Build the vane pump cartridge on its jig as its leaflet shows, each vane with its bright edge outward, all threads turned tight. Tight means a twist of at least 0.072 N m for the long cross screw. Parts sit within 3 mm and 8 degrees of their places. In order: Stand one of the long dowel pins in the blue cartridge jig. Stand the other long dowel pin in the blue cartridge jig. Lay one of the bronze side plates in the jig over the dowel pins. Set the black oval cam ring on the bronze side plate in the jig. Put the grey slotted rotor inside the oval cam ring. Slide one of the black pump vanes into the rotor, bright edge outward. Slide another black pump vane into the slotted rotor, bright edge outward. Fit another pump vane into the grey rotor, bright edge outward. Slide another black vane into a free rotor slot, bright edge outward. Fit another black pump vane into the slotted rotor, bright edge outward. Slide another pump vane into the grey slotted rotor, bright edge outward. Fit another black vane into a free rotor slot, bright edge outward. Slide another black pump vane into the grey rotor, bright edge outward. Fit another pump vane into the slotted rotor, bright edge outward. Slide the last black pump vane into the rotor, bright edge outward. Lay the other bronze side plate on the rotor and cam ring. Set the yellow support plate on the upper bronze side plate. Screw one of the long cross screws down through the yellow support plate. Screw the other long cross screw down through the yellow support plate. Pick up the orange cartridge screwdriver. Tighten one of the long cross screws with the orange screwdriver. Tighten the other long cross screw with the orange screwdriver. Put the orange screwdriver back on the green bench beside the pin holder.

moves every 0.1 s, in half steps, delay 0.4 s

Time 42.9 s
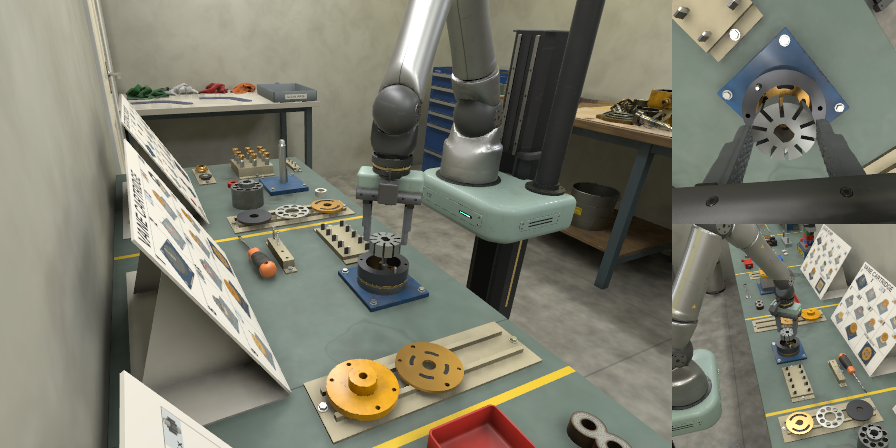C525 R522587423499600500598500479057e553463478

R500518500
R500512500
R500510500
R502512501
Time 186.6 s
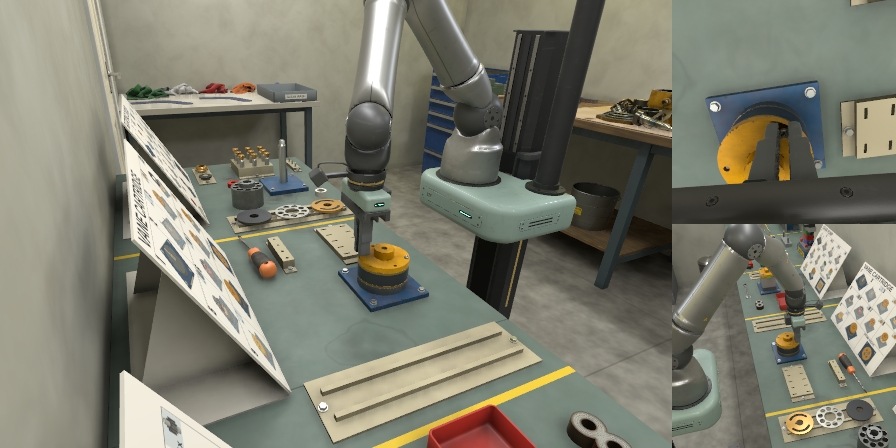C525 R512594425500600500484500599008e532471486

R500500500502604501500
R500500500502604501500
R500500500500604500500
R500500500500604500500
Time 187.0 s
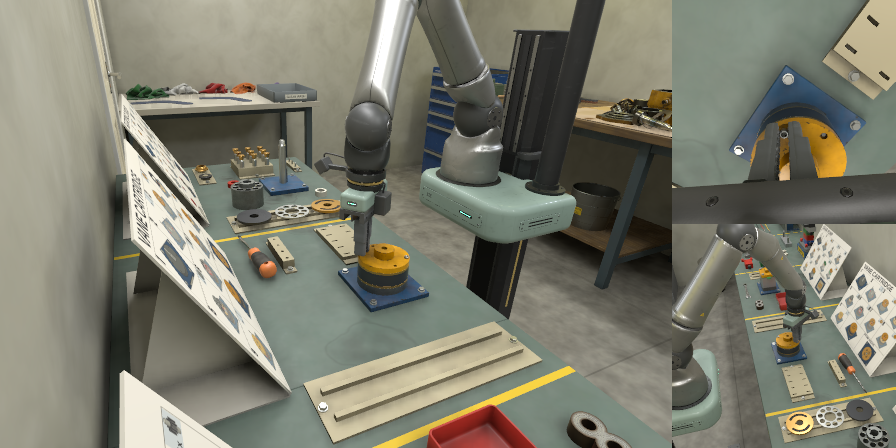C525 R512594425501600500561500579008e538469481

R500500500500604500500
R498500499500606500500
R498500499500606500500e532498474
R498500499500604500500
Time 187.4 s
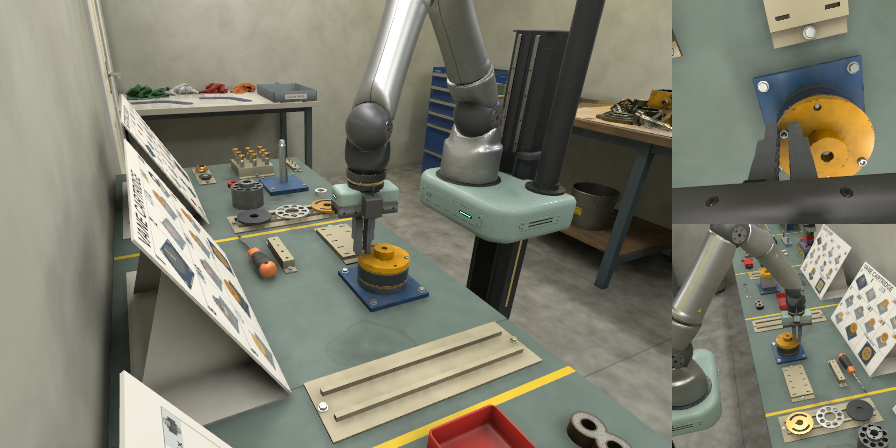C525 R512594425500600500599500510008e544468476

R498500499500604500500
R498500499502604501500
R498500499502604501500
R497500500500604500500
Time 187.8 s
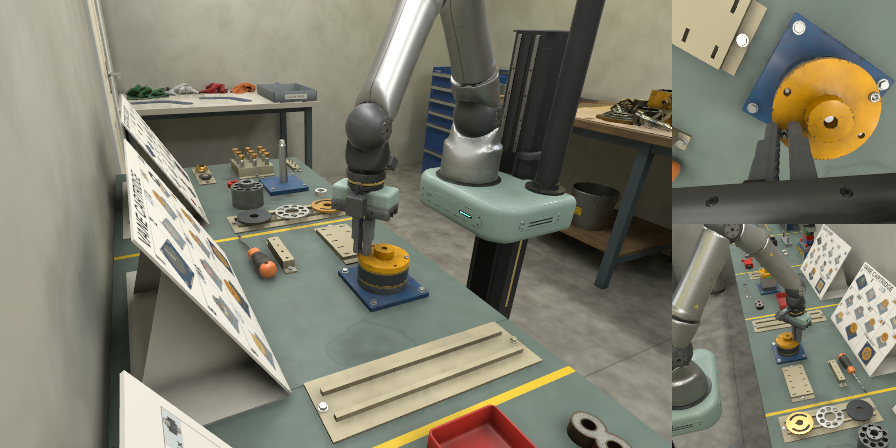C525 R512594425500600500575500434008e551467470

R497500500499604502500
R497500500500604503500
R497500500500606500500
R497500500500606500500
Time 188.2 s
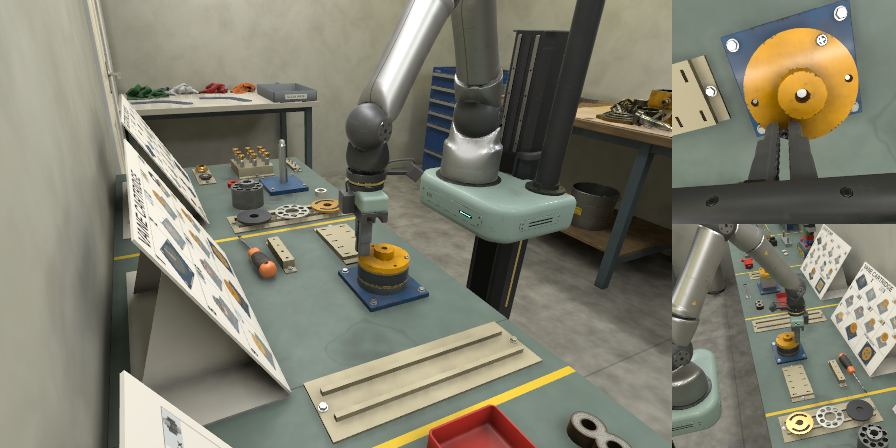C525 R512594425501600500505500400008e556468465

R499500502502604501500
R499500502502604501500
R499500502500604500500
R499500502500604500500
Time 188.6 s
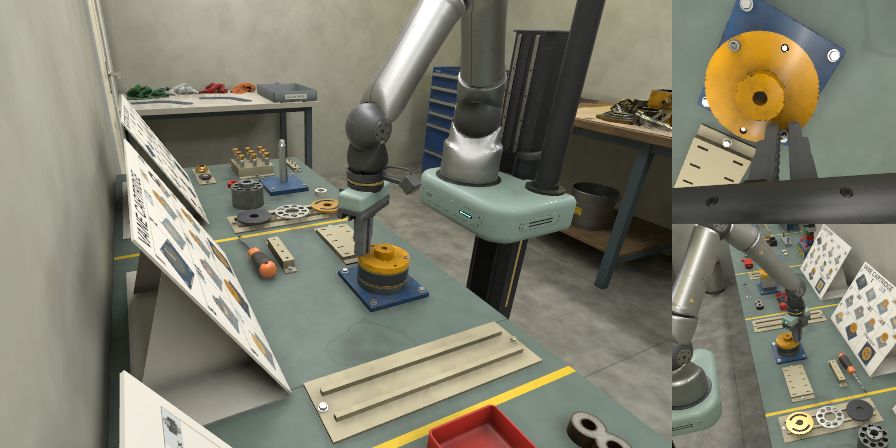C525 R512594425501600500430500428008e562469460

R499500502502604501500
R499500502502604501500
R499500502502604501500
R499500502500598500500
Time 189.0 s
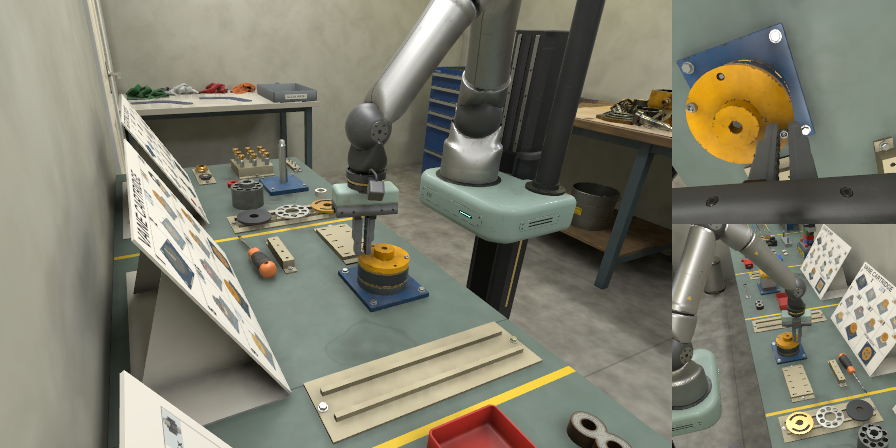C525 R512594425500600499400500501008e568471455

R499500502500560500500
R499500502502520501500
hold
hold
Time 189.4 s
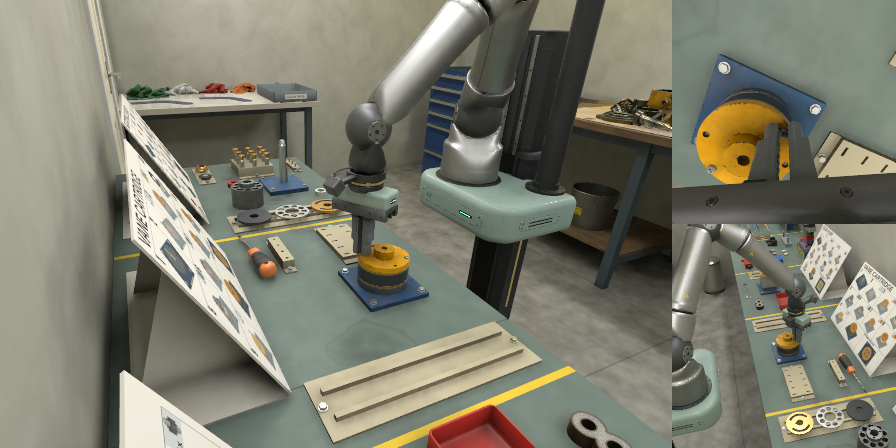C525 R512594425500600499430500572008e575475449

R500500500500498500510
R500500500500498500505
hold
R500500500
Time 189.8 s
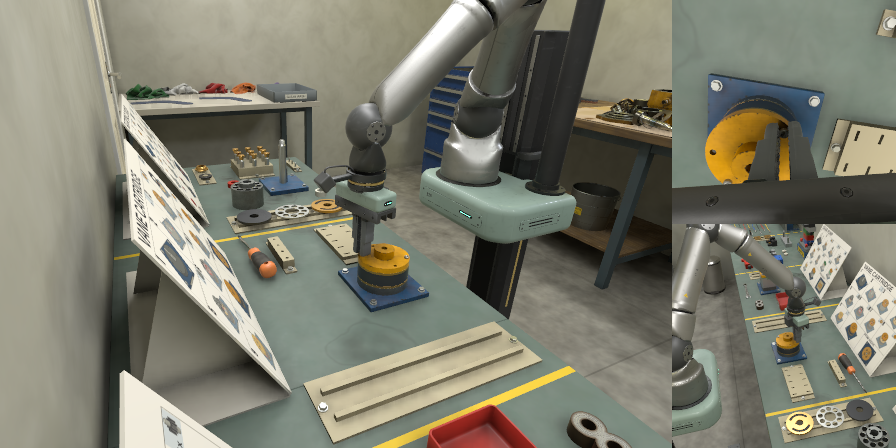C525 R512594425500600500437500578008e576475449

R500500500500492500500
R500500500500456500500
R500500500500416500500
R500500500500398500500
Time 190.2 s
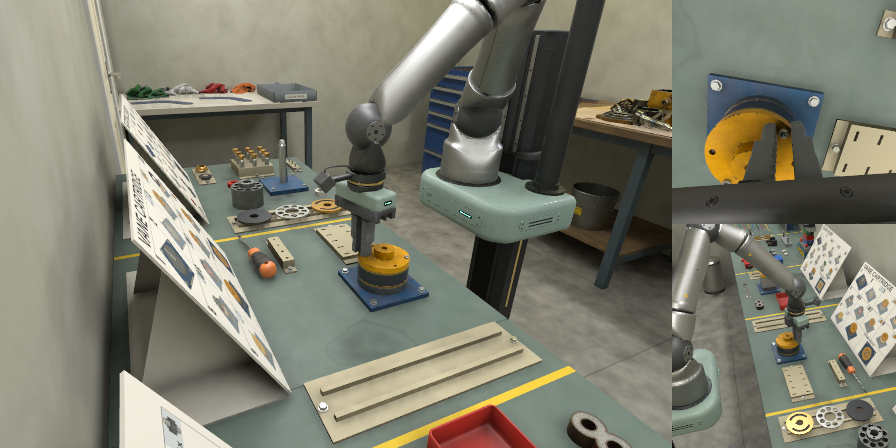C525 R512594425500600500437500577013e575475449

R500500500500394500500
R502500501500394500500
R500498500500396500500
R500500500500396500500
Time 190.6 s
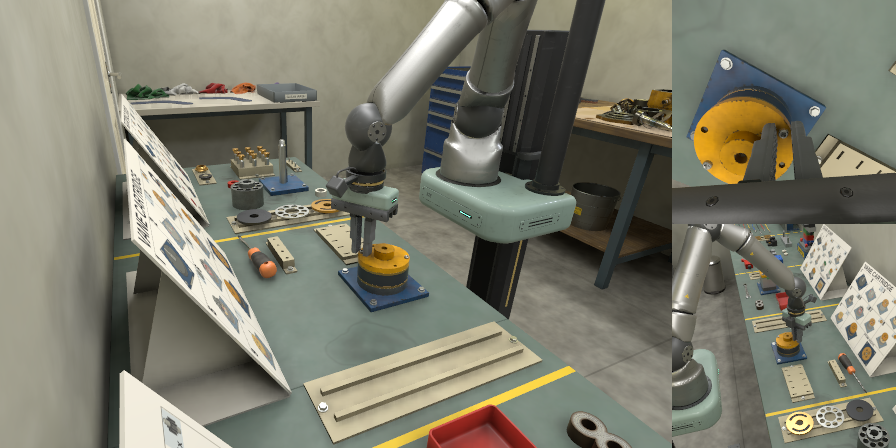C525 R512594425500600500406500534013e571473453

R500500500500396500500
R500500500500396500500
R500500500500394500500e477494518
R500500500500396500500
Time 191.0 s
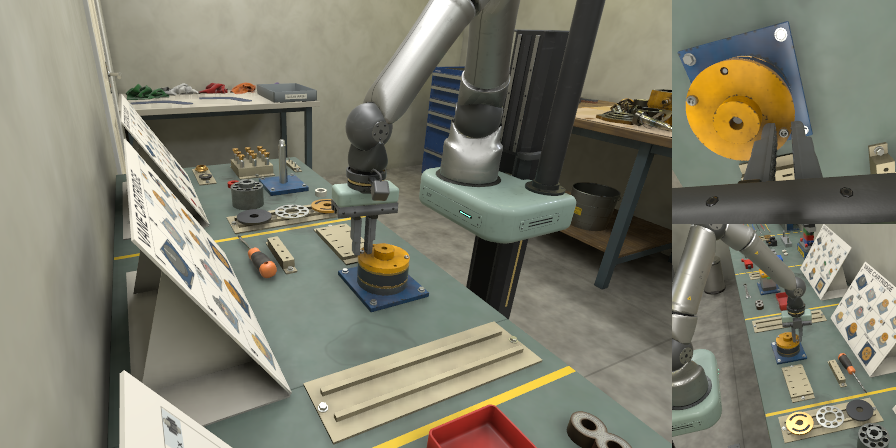C525 R512594425500600500411500454013e564470459

R500500500500396500500
R499500502501394498500
R500500500501396498500
R500500500500396500500
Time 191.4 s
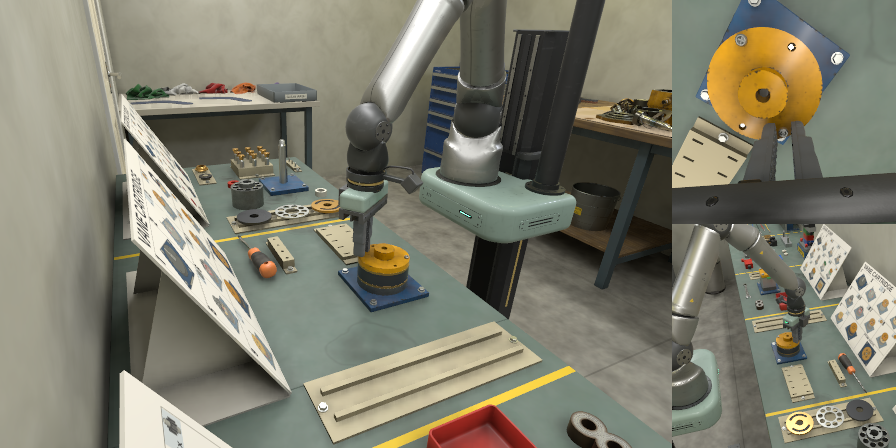C525 R512594425500600500472500404013e559468463

R500500500500396500500
R500500500500396500500
R500500500500396500500
R502500501500394500500
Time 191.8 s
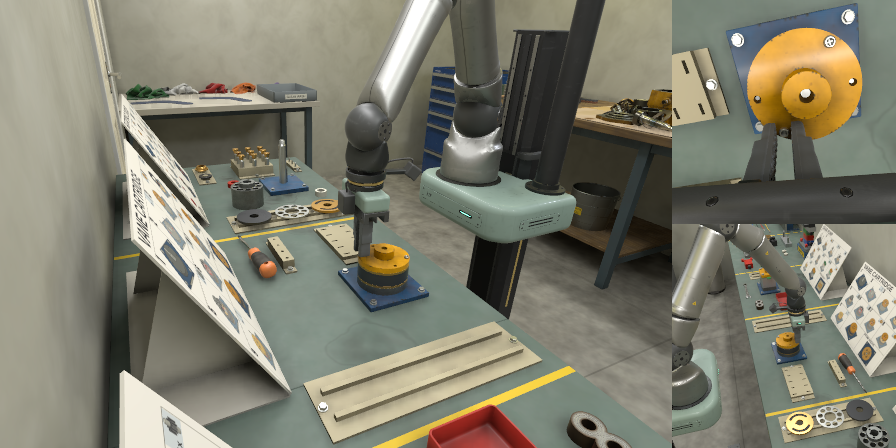C525 R512594425500600500551500414013e553467468

R500500500500394500500
R500500500500396500500
R500500500500396500500
R500500500500396500500
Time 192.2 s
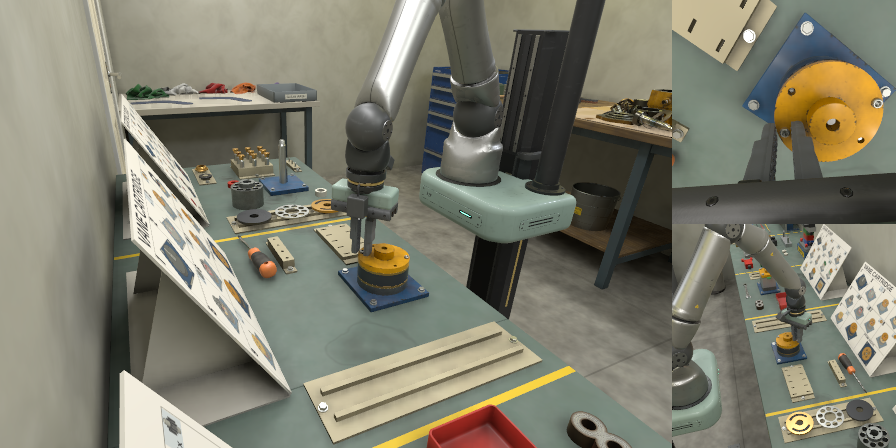C525 R512594425500600500597500478013e547467473

R500500500501396498500
R500500500501396498500
R500500500500396500500
R500500500500396500500
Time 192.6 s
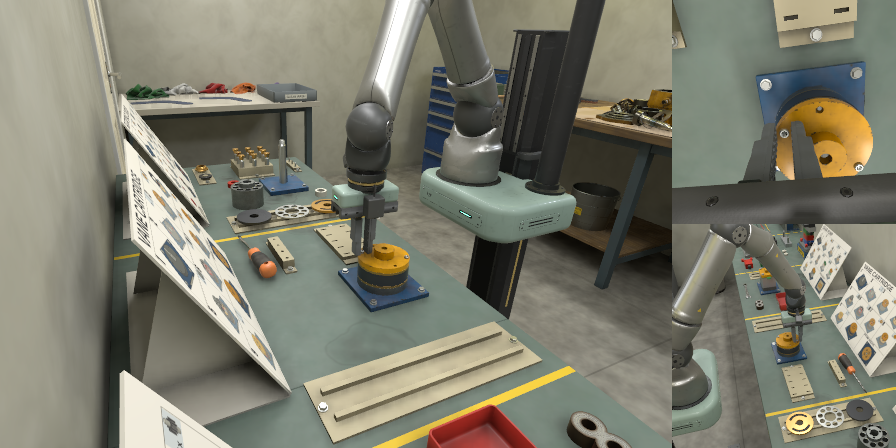C525 R512594425500600500583500555013e541468478

R500500500498394499500
R500500500498396499500e476510522
R502500501500396500500
R501500498500396500500
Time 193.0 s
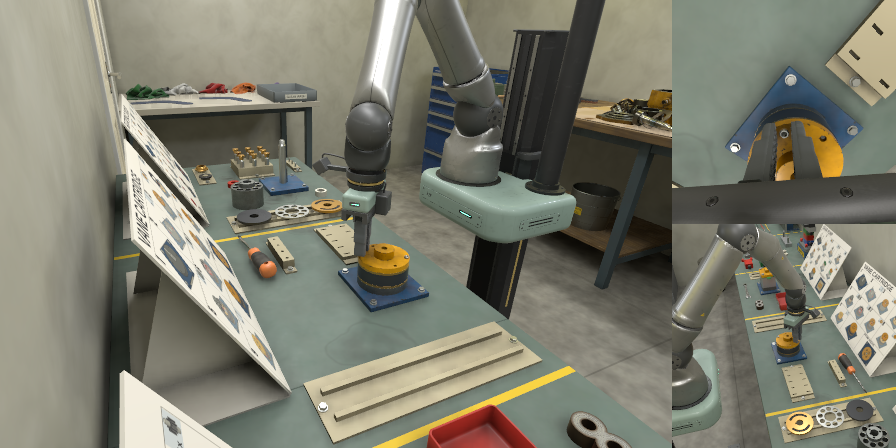C525 R512594425500600501517499599013e535470483

R497500500500404500500
R499502502500440500500
R500500500500480500500
hold
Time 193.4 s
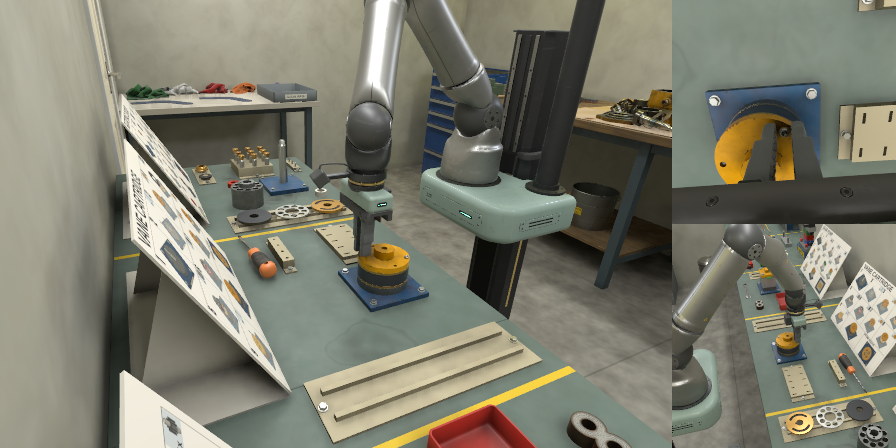C525 R512594425500600500440500580013e529473488

hold
R500502500
R500502500500500500487
R502502501
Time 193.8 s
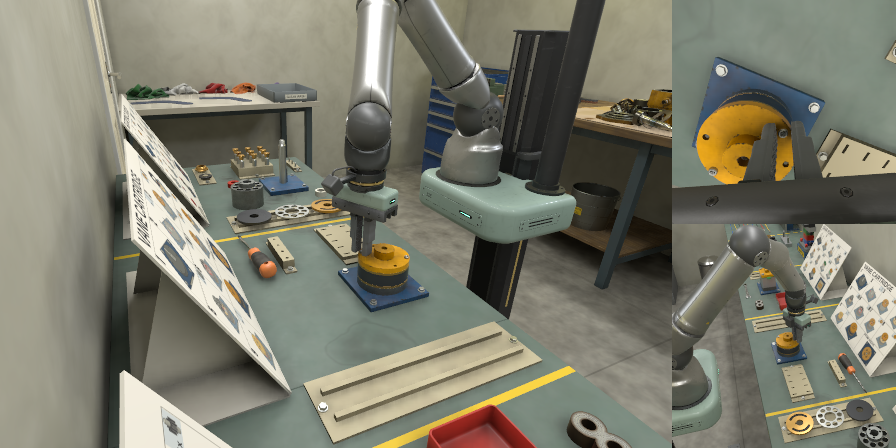C525 R512594425500600500421500561013e526474490

hold
hold
R499502502500508500500
R499502502500546500500
R499502502500586500500
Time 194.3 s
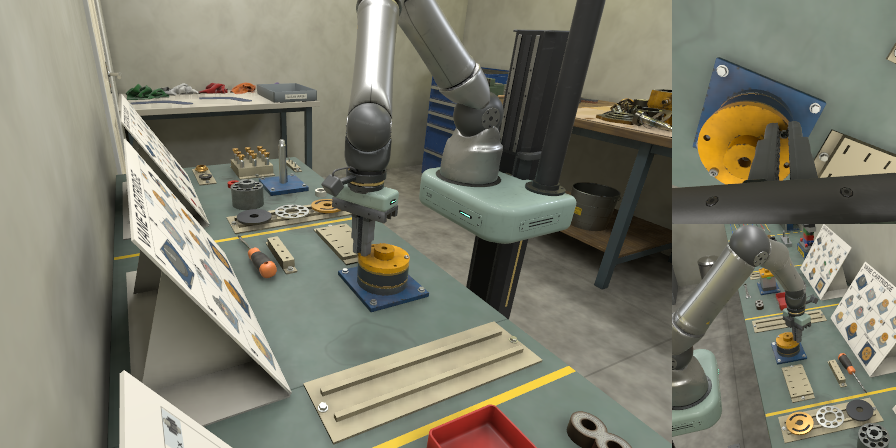C525 R512594425500600500421500561008e526475490

R499502502500602500500
R500502500500606500500
R500502500500606500500
R500502500500606500500
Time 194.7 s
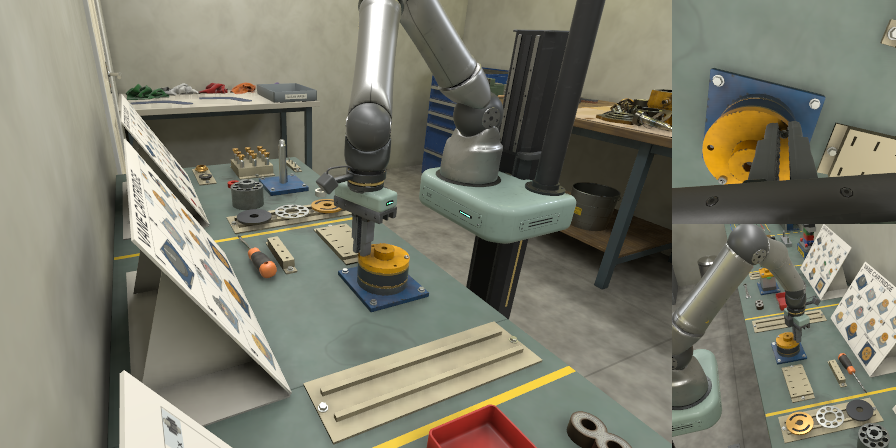C525 R512594425500600500446500584008e529473488

R500502500501604498500
R500502500501604498500
R500502500502606501500
R500502500502604501500
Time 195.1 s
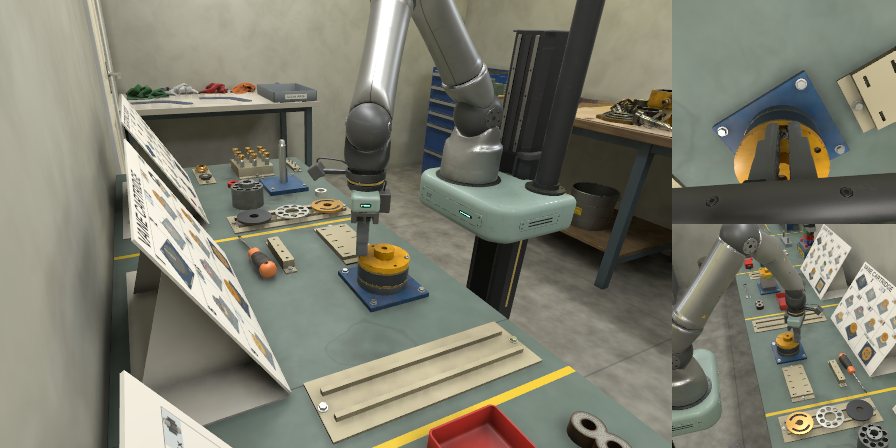C525 R512594425500600499525501597008e536470483

R500500500500604500500
R500500500500604500500
R498500499500604500500
R498500499500606500500
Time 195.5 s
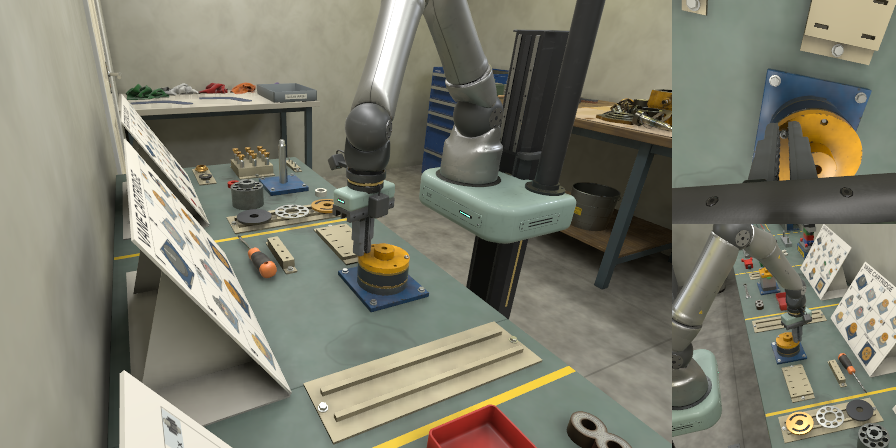C525 R512594425500600500587500549008e542468478

R498500499500606500500
R498500499500604500500
R498500499502604501500
R498500499502604501500
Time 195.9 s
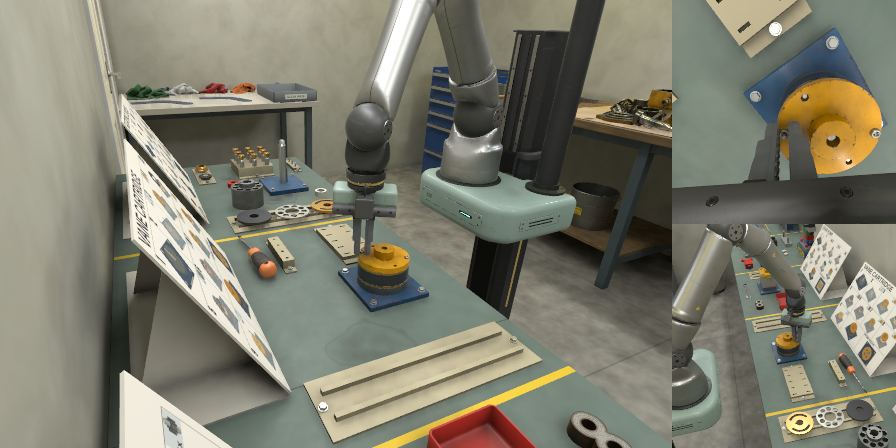C525 R512594425500600500595500470008e548467473

R498500499500604500500
R497500500499604502500
R497500500500604503500
R497500500500604500500
